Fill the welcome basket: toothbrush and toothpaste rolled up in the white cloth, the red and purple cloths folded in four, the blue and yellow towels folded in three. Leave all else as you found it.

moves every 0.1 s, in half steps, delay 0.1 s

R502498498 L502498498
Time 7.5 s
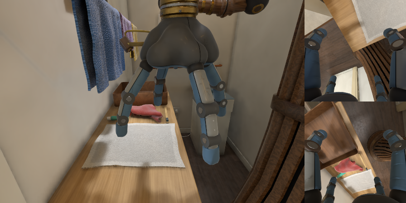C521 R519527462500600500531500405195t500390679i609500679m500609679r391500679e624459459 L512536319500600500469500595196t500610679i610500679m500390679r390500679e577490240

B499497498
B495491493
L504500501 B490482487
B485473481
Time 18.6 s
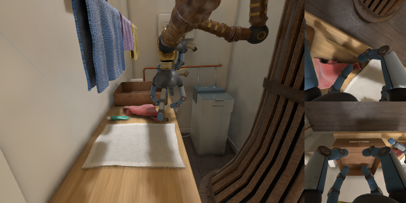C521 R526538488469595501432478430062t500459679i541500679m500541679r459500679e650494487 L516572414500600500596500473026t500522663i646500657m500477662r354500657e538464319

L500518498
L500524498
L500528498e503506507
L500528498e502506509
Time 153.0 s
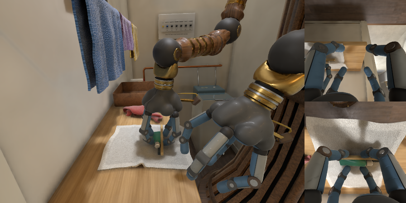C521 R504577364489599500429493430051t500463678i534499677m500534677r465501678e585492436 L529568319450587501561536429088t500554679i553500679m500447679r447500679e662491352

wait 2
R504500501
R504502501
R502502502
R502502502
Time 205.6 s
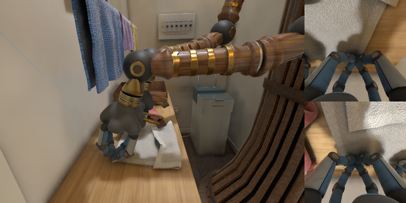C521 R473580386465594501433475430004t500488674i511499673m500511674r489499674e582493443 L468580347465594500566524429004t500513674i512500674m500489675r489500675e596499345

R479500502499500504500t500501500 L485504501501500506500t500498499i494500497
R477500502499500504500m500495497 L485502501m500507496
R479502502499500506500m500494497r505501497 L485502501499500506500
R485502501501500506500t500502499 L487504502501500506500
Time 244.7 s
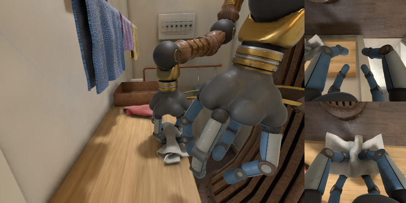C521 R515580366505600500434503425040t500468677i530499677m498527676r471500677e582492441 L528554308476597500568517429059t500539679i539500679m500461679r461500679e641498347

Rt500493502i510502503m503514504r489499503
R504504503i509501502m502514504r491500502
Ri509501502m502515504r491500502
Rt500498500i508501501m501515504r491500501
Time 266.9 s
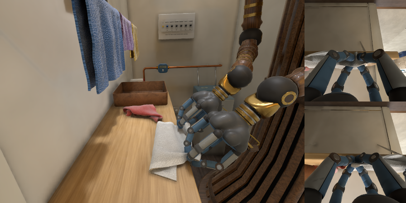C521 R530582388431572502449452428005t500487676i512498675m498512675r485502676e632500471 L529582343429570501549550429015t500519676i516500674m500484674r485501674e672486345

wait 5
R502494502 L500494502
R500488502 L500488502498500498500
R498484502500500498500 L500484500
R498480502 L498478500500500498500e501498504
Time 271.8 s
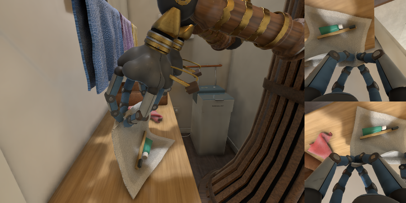C521 R498544378457590502419462456005t500487676i512497675m498511675r486503676e599499452 L483543336456590501538520410014t500518677i516500675m500485675r485502675e616501345

R514486493496508499500 L503486496496506499500
R511490494498506500500 L502490498496504499500
R507494497 L502492500
hold
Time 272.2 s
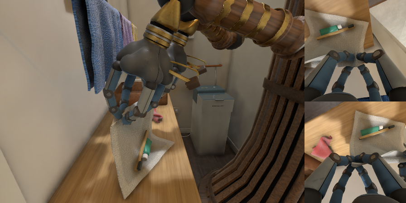C521 R500542376457590502416462461005t500487676i512497675m498511675r486503676e599498451 L483541335456590500535517408014t500518677i516500675m500485675r485502675e615501345

hold
hold
L502498502500502500500
hold
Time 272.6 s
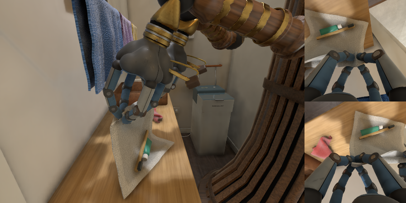C521 R500542376458591502416462461005t500487676i512497675m498511675r486503676e599498451 L483541335456590500534517408014t500518677i516500675m500485675r485502675e615501345

hold
hold
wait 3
R501502506500496500500 L505504503502496500500
R498508510502492500500 L507510504504492501500
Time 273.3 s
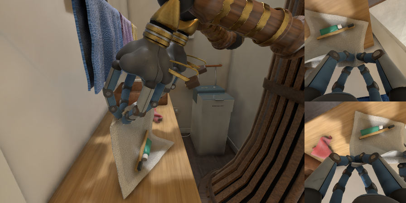C521 R500542376458591502417462460005t500487676i512497675m498511675r486503676e599499451 L483541335456590501535517408014t500518677i516500675m500485675r485502675e615501345

R493514513504490503500 L511516506504490501500
R491516514504488503500 L513518509506490501500
R489518516504488503500 L513522509505488503500
R487518516504486503500 L511522506505486503500
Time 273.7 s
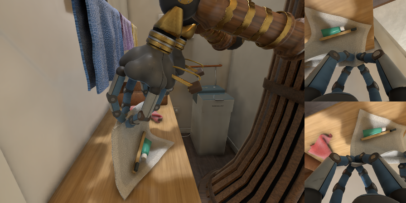C521 R498545379456590501421462453005t500487676i512497675m498511675r486503676e600499453 L485545336456590501542521412014t500518677i516500675m500485675r485502675e619501345

R487518514505486503500 L509522508508486502500
R485518513505486503500 L507520507508488502500
R483518513505486503500 L505520507506488501500
R481518513507486504500 L502520509505486503500
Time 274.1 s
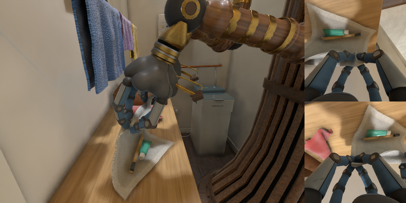C521 R494550381455589500427463443005t500487676i512497675m498511675r486502676e601499454 L486550337454589501550527418014t500518677i516501675m500485675r485502675e622501345

R479520514507486504500 L500520510507484504500
R475520513507486504500 L502520511509484504500
R473520511507486504500 L502518511507486504500
R473518511507484504500 L502518511507486504500
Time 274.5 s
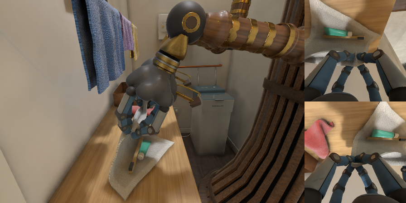C521 R489555384453588500435465433005t500487676i512497675m498511675r486502676e599499453 L486555339452588501559533426014t500518677i516501675m501485675r486501675e624501346

R475516511507486504500 L500518510507486504500
R478514510507488504500 L500514508507488504500
R482512507505490503500r513498493 L501510506505490503500
R487508505504492503500 L501508506504494503500
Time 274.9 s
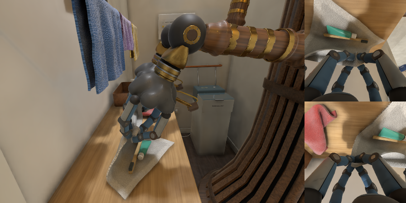C521 R483559386451587501443468424005t500487677i512497675m498511675r486502676e597498453 L485559341450587501565538434014t500518677i516501675m501485675r486501675e625501346

R493504503 L501504504502496500500
hold
hold
R504498503
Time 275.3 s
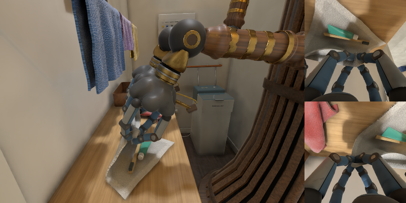C521 R481560386450587500445469423005t500487677i512497675m498511675r486502676e596498453 L485560341450587501567539436014t500518677i516501675m501485675r486501675e625501346

hold
hold
R489506504497504504500 L485502505497504504500
R476514507495508505500 L467506510494508507500
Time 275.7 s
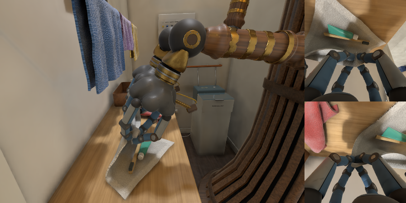C521 R479561386449586500444467424005t500487677i512497675m498511675r486502676e596498453 L483560342448586501564539434014t500518677i516501675m501485675r486501675e624501346

R467522512494510507500 L457512512494510509500
R463524513494512511500 L451516512494510509500i489499495
R465526513492512511500 L446516514494510511500
R469524512492510511500 L450516514492510511500t500492496
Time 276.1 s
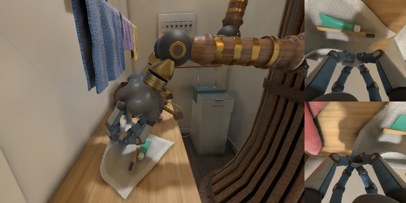C521 R471567389443582501440459431005t500487677i512497675m498512675r486502676e593498452 L471564344443582501556540428014t500518677i516501675m500485675r485501675e617501346

R473524513492508511500 L454518515492510511500r510499495
R475524513492508511500 L456522516492510511500
R476524516492510511500 L458526516494508511500m500511494
R479524514492510509500 L458530516494508511500i489500494
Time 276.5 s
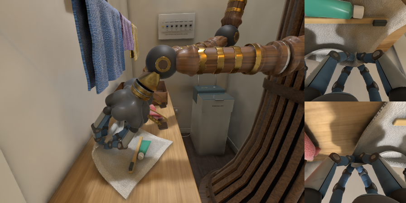C521 R465572391438578500439452437005t500487677i512497675m498512675r486502676e592497452 L461569347437578501549540422014t500518677i516500676m500485676r485501675e609501346

R479522512494508509500 L460528514494508511500t500492496
R481520513494506507500 L465524513494508509500
R488514510495504505500 L473518511494506507500r511499494
R492508509497502504500 L482512509497502505500t500491496
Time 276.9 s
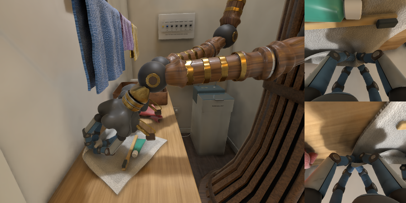C521 R460577394434575500438446443005t500487677i512497675m498512675r486502676e590497451 L452575350432574501541539418014t500518677i515500676m500484676r485501675e602500346

R495502505 L493504507
R497498504i491503495m502490495r512498493 L497498505m500512494
R497496504t500506497i492503496m502492496r511498495 Li488500494
R497496504i493503496r510498495 L498498502i489500494
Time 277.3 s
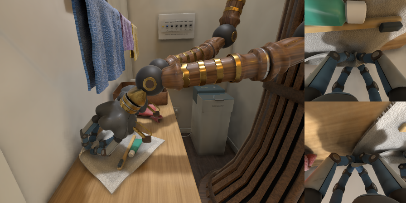C521 R459577394434575500438446443005t500487677i512497675m498512676r486502676e589496451 L451575351432573501541540418014t500517677i515500676m500484676r485501676e601500346

R498496502t500503498i496503498m502496498r506498497 L498496502t500494497i492500496m500508496r507499496
R500494502t500497500i503502501m502503501r499498500 L498494502t500501499i502500500m500499500r498499500
R500494502500502502500t500490502i511502503m502511503r491498502 L500494502t500506502i508500503m500492503r492499503
R502494502t500493502i508502503m501508503r494498502 L502494502i508500503r492499503
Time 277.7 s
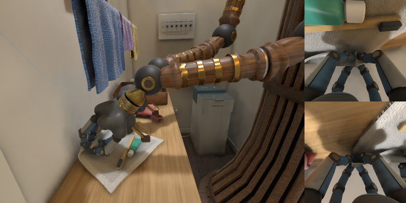C521 R458576395433574501438445444018t500480678i519499677m500518678r481501678e589496451 L450575351432573501541540418022t500522678i520500678m500480678r481500677e600500346

R502494502500500500500t500490502i511501502m500512502r490499502 L502494502t500509501i511500502m500488502r488500502
R502494502t500497501i504501501m500505501r496500501 L502494502t500504500i504500501m500496501r495500501
R502494502t500493500i507500500m500508500r492500500 Lt500506499i506500500m500494500r494500500
R502492500t500498500i502500500m500502500r498500500 L502494502t500502500i503500500m500498500r498500500
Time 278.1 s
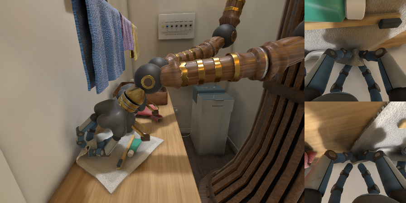C521 R458575395433575501438445443034t500473679i526500679m500527679r473500679e589496451 L450574351432573501541540418037t500529678i528500679m500472679r472500679e600500346

R502492500t500494500i507500500m500507500r493500500 L502492502t500505500i505500500m500495500r495500500
R502492500t500498500i503500500m500502500r497500500 L502492500t500502500m500497500
R502492502t500494500i506500500m500506500r493500500 L502492500t500504500i505500500m500495500r495500500
R502492502t500498499i502500500m500502500r498500500 L502490500i503500500m500497500
